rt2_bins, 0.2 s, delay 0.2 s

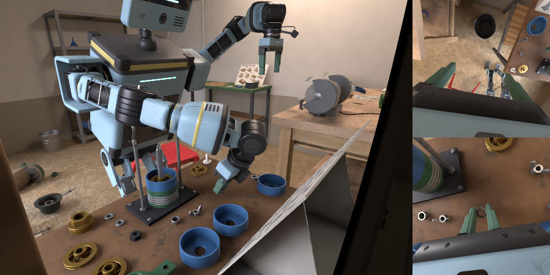R 544 -84 37, -48 -2 -88, -1 100 -1, 22. L 455 335 349, 0 0 -100, 0 -100 0, 110. Base. Camera 935 -556 422, -65 68 -34, 73 68 -2

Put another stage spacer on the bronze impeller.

0 111 110 162 128 128 128 227 128 128 128 128 128 128 0 128 128 128
